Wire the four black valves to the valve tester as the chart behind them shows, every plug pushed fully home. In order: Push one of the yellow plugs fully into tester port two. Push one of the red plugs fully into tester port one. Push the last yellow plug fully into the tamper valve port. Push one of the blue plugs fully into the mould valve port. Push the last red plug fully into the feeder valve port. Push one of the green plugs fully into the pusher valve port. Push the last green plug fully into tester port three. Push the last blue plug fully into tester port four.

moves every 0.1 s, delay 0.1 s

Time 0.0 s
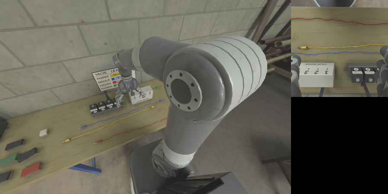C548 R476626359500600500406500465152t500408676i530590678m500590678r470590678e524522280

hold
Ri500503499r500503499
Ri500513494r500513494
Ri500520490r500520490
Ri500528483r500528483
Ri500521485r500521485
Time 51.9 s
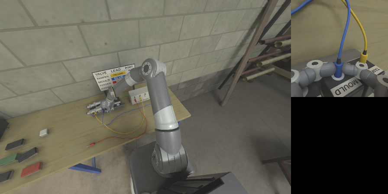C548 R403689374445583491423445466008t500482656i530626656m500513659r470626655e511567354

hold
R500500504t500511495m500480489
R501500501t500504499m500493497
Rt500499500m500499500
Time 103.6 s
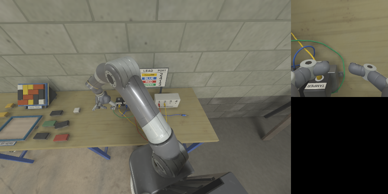C548 R421674371509600497402510517033t500470658i530625657m500527660r470625657e480551323

R501500492497517495500
R501500492497517495500
R501501493497517495500
R501500493497517495500
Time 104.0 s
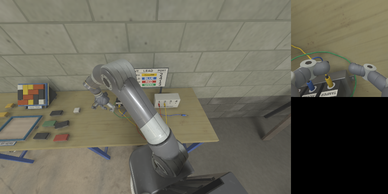C548 R422674367515598490411518542033t500470658i530625657m500527660r470625657e476553323

R502500493496517496500
R502500493496516496500
R502500493496516496500
R501500493495517497500
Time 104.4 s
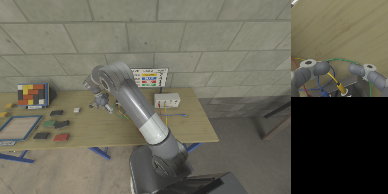C548 R423674364518596480426526561033t500470658i530625657m500527660r470625657e474555323

R501500493495517497500
R502500494495517497500
R502500493495517498500
R502500492495517498500
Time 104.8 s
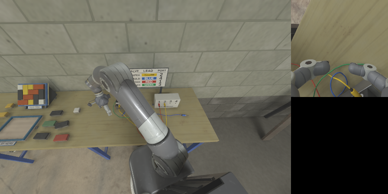C548 R423674360515594469446534577033t500470658i530625657m500527660r470625657e474557326

R503500492495517498500
R503500492494517499500e502499502
R502500493494517499500
R502500492495517499500
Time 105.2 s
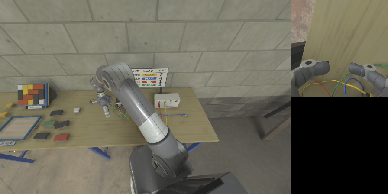C548 R424674357508591458468542585033t500470658i530625657m500527660r470625657e475557326

R503500492495516500500
R503499492495515500500
R503500494496512500500
R501501496497507500500
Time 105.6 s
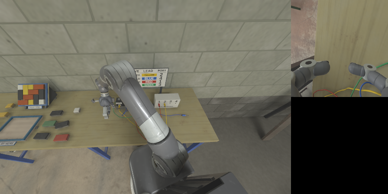C548 R425674353498587451489548587033t500470658i530625657m500527660r470625657e478555327

R500507498499503501500
R500514500500501501500
R501521500
R501524500
